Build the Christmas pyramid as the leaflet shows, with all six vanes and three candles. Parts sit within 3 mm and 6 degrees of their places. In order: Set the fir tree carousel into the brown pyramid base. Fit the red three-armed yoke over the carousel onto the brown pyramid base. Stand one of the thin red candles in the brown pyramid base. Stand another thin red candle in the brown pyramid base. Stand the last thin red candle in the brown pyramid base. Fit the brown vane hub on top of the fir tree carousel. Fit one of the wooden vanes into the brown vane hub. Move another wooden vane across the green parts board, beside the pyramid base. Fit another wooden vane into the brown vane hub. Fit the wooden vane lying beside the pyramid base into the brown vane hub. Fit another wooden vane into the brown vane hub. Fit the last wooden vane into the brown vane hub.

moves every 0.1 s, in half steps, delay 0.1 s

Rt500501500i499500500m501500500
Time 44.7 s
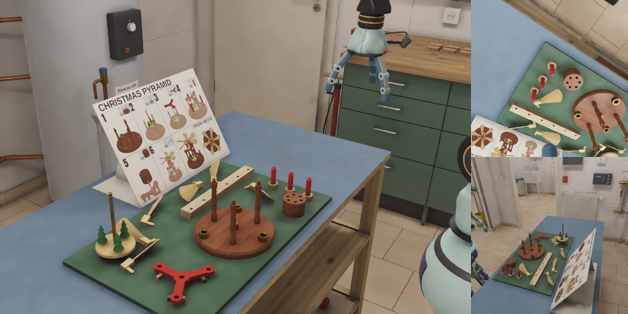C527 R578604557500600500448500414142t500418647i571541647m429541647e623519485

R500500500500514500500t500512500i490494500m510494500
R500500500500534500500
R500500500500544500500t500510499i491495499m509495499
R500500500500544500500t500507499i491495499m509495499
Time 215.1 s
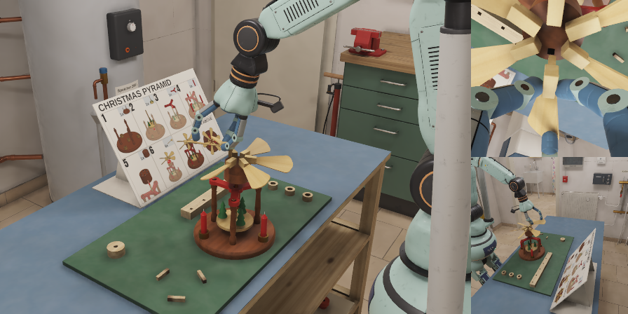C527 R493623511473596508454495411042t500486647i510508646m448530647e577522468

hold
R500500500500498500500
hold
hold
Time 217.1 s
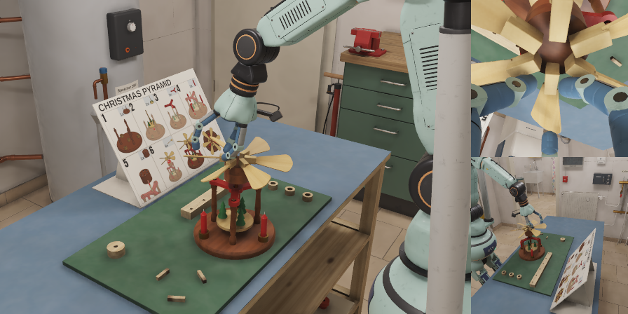C527 R493629512473596503455490411050t500479647i514510646m448530647e574523471

Ri505502501
Ri506502501
Ri506502502
Ri506502502
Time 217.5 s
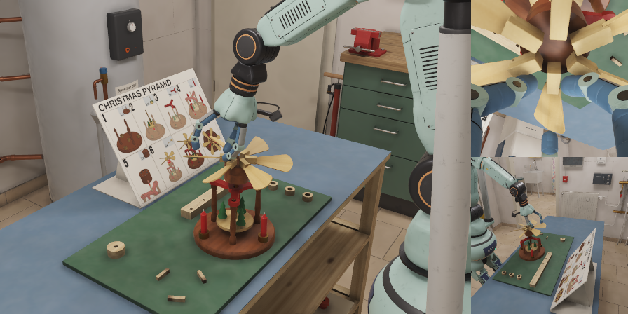C527 R493629512473596503455490411051t500479647i517511646m448530647e574523471

Rt500498501i505502502
Rt500497501i504502502
R500500500i503501502
R500490500t500496501i502501501
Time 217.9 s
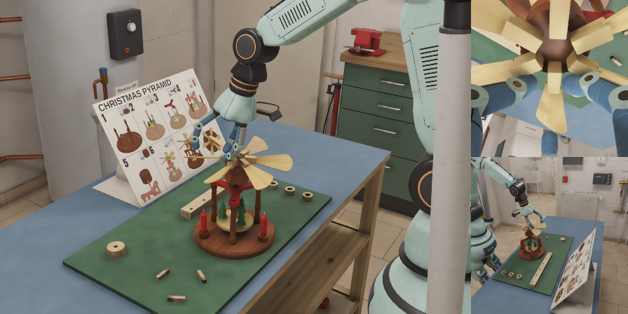C527 R493629512473596503455490411052t500479647i518512647m448530647e574523471

R502478501i501500501
R502466501t500499500i499499499
R500464500t500502499
R498478499t500503499
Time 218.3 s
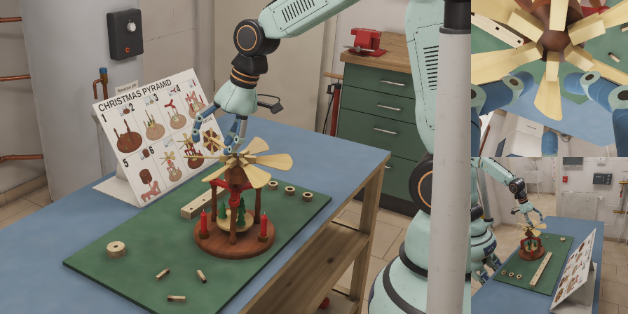C527 R493624512473596503455490411055t500476647i519512647m448530647e576522470

hold
R500500500i500499500
hold
R501500496
R499502473
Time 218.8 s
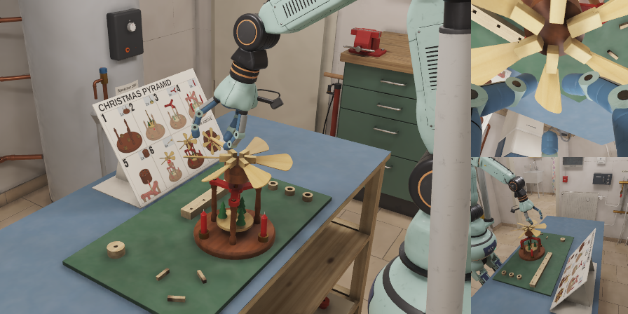C527 R493622512473596503455490411052t500479647i518511647m448530647e577522469

R500502446
R502504428
R502504420
R501504418
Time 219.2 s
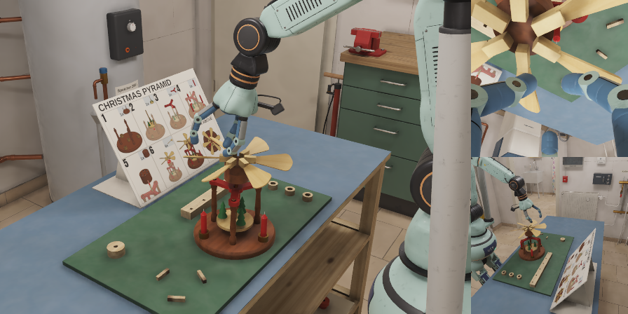C527 R493622502473596503455491411052t500479647i518511647m448530647e580521466

R500506419
R500510428
R499514440
R499522465
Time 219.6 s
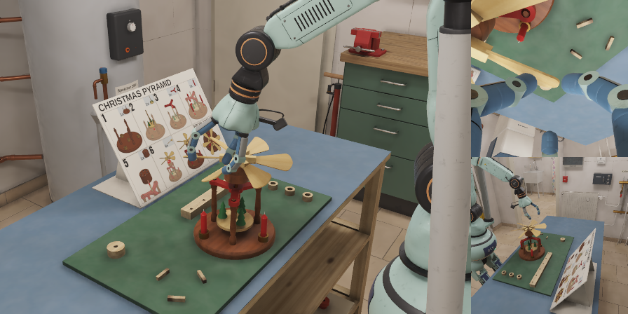C527 R493624485473596504455491411052t500479647i518511647m448530647e584520464

R499528487
R496520499500504500500
R493508502500506500500
R491502502500506500500
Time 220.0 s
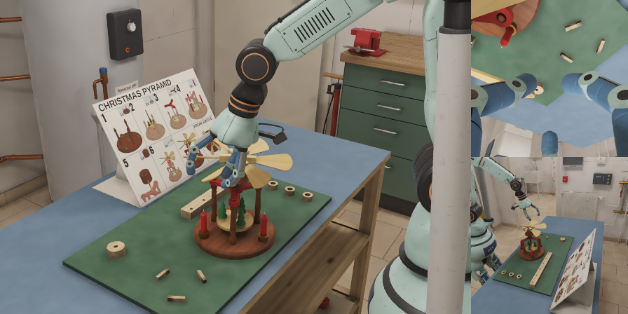C527 R492628480473596504454491412052t500479647i518511647m448530647e582520464

R491500502500508500500
R491500502500508500500
R493500502500508500500
R493500502500508500500
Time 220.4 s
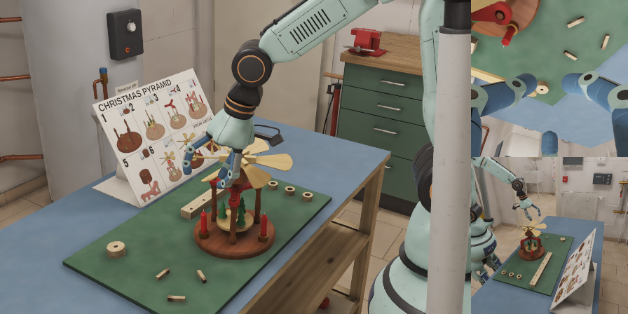C527 R491629481474596505449491415052t500479647i518511647m448530647e580521464

R493500502499508502500
R493500502499506502500
R495500503500504500500
R495500503500504500500
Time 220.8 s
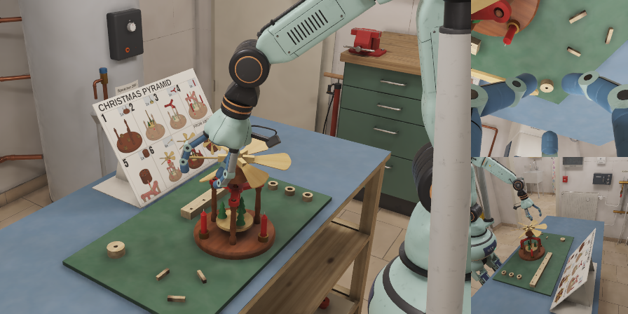C527 R489629481473596507444490418052t500479647i518511647m448530647e579521464

R496500501500504500500
R496500501
R496500501500502500500
hold
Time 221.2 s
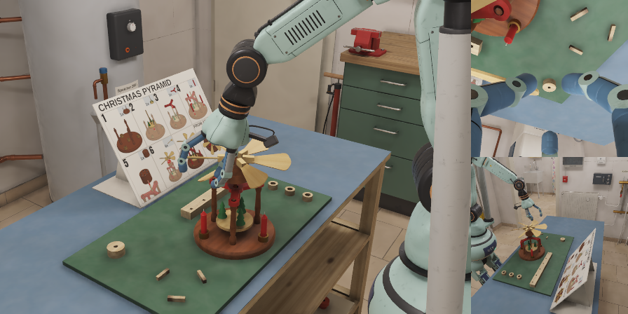C527 R488629482474596507442490419052t500479647i518511647m448530647e578521465

R500498500
R504486499500498500500
R509474498500494500500
R507464498
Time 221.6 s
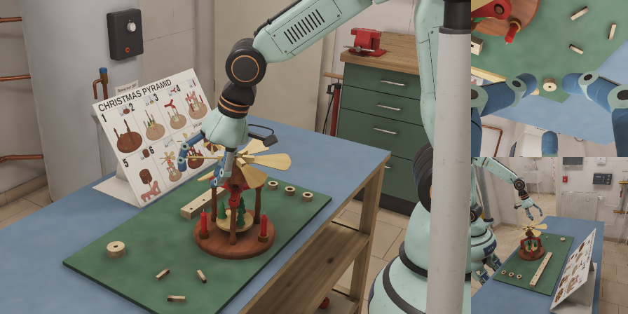C527 R488628482474596507442490419052t500479647i518511647m448530647e579521465

R502460499
R500472500
hold
hold
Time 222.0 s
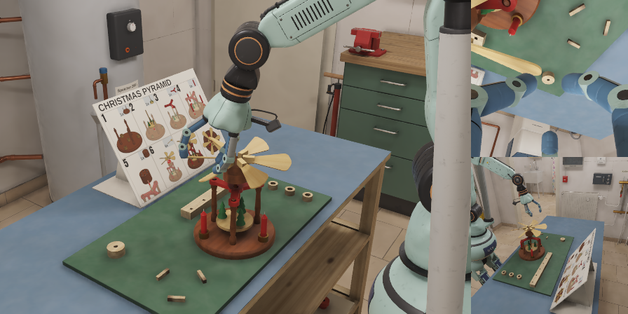C527 R489620481474596507444490418052t500479647i518511647m448530647e583520464

hold
hold
R509474515498500491500
R519446532496500484500
R529430549493500478500
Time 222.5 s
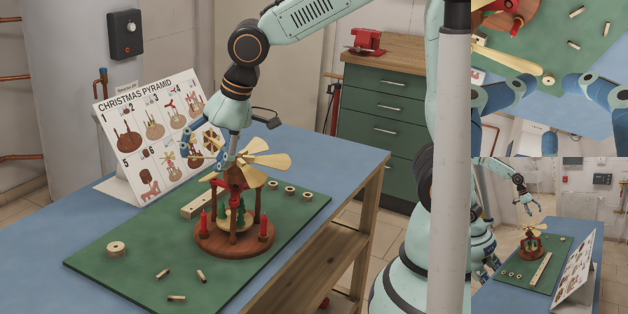C527 R490618482476597506444491418052t500479647i518510647m448530647e583520464

R536426561493502471500
R533438556493502471500
R526456544496500476500
R514476526498500485500
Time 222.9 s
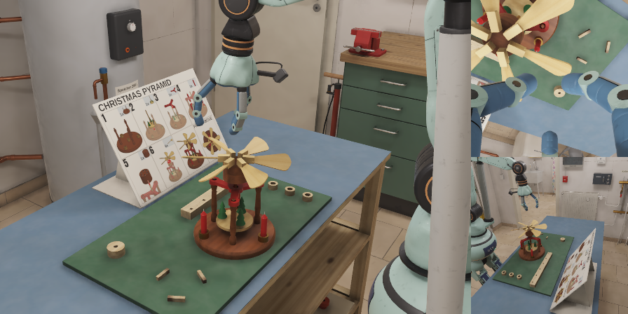C527 R497603494494600501442497419052t500479647i518510647m448530647e582521465

hold
hold
R501502498
R504504501
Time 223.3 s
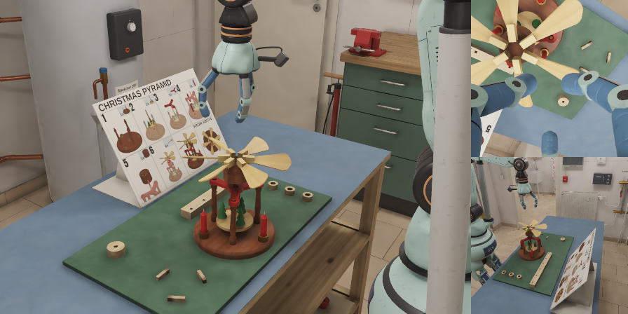C527 R499600497500600500442500419052t500479647i518510647m448530647e579521466

R513520512500500494500
R526538525499500487500
R535550534498500483500
R540554535499500481500
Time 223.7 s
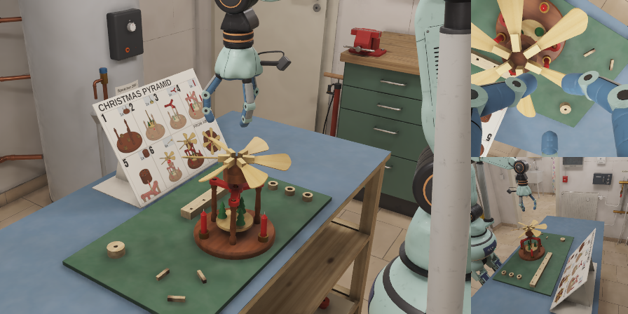C527 R502604499505600499442502419052t500479647i518510647m448530647e578522467

R542558538499500479500
R540556535499500479500
R532552529500500484500
R520544518501500490500
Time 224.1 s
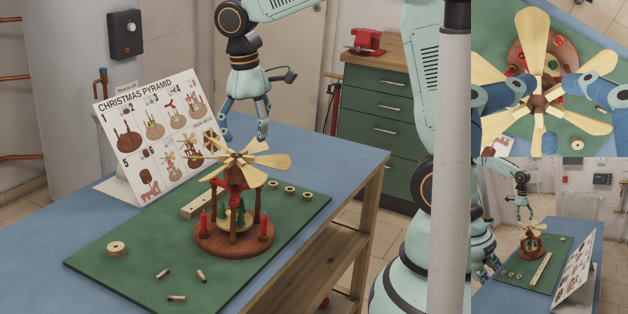C527 R512617507520598498443509418052t500479647i518510647m448530647e572524471

R511538507
R501534502
R500528500
R500518500500500500500
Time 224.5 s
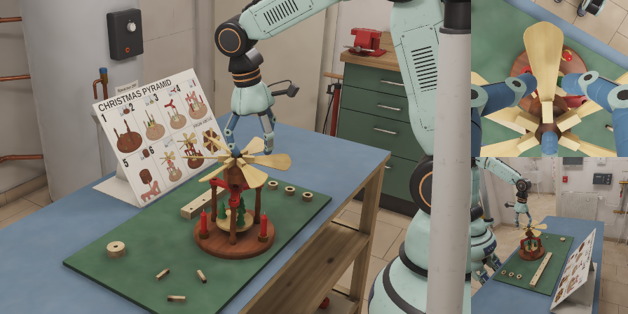C527 R515626510524597498443512418052t500479647i518510647m448530647e568525473

R500508500
hold
R499500502
R501500502
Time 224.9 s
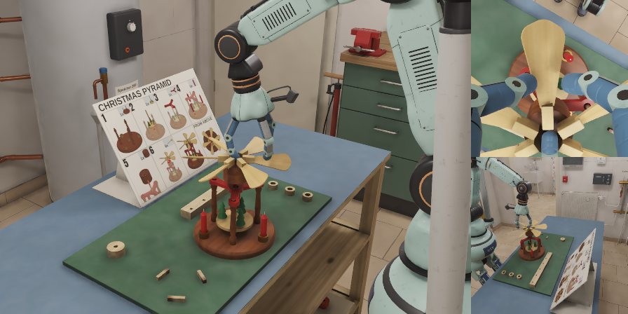C527 R515628510524597498443512418052t500479647i518510647m448530647e567526474

R503500505
hold
hold
hold
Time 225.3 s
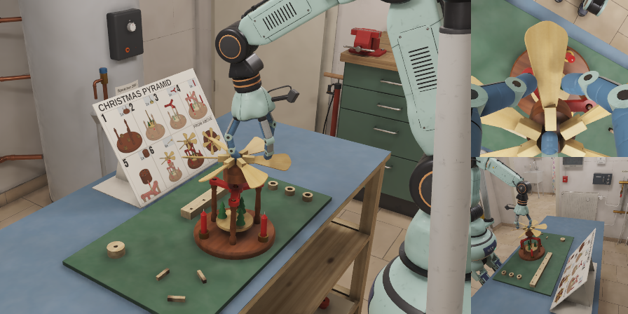C527 R515628511524597498443512418052t500479647i518510647m448530647e568526474

R500496500
R500488500
R500480500
R500474500
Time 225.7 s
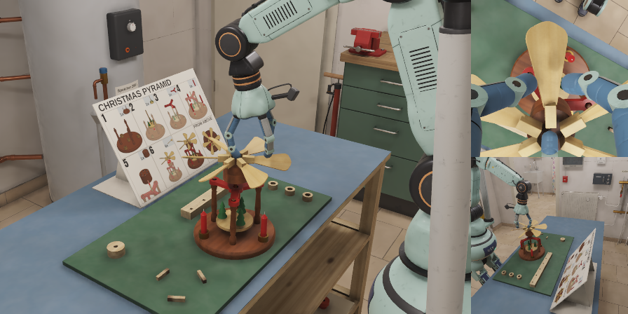C527 R515626511524597498443512418052t500479647i518510647m448530647e568525473

R500468500
R502468501
R502480501
hold
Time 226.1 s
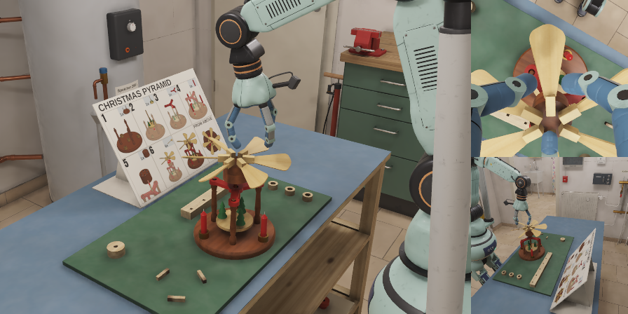C527 R515620511524597498443512418052t500479647i518510647m448530647e570524472

hold
hold
R511474513500500506500
R521446530502502515500
R535428548503502521500
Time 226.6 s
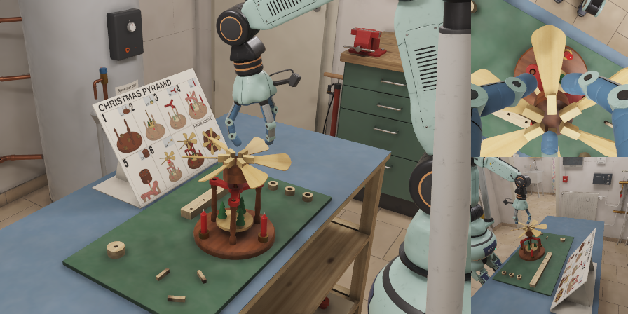C527 R516618512523597498443511419052t500479647i518510647m448530647e572524471

R543426557502500525500
R540438554502500523500
R530456543503502519500
R514476524
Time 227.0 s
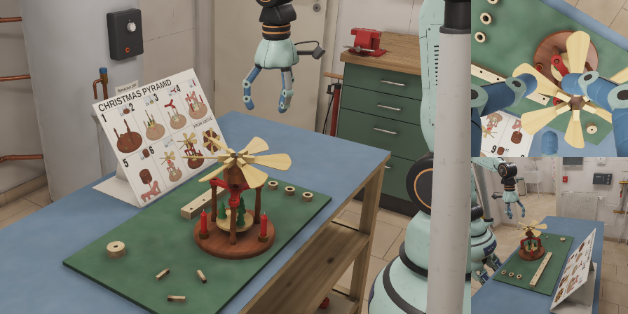C527 R524602523505600499441502419052t500479647i518510647m448530647e584520466

R504492507501500502500
hold
hold
hold
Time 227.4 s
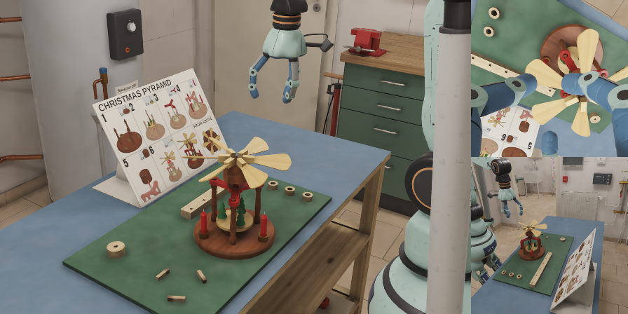C527 R526599526500600500441500420052t500479647i518510647m448530647e586520464

hold
hold
hold
hold
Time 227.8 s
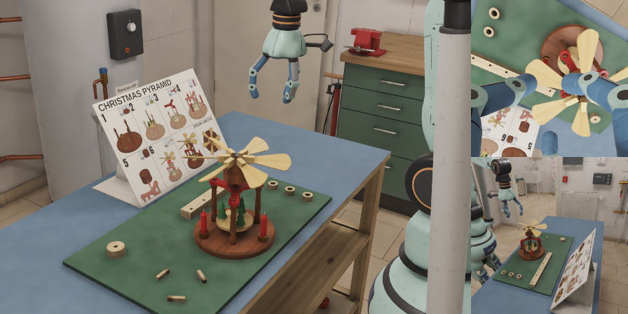C527 R526599526500600500441500420052t500479647i518510647m448530647e586520464

hold
hold
hold
hold
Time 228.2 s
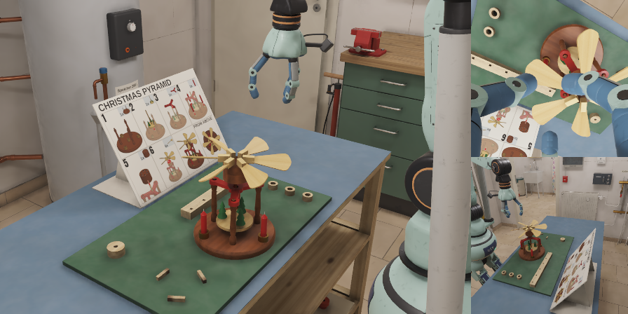C527 R526599526500600500441500420052t500479647i518510647m448530647e586520464

done
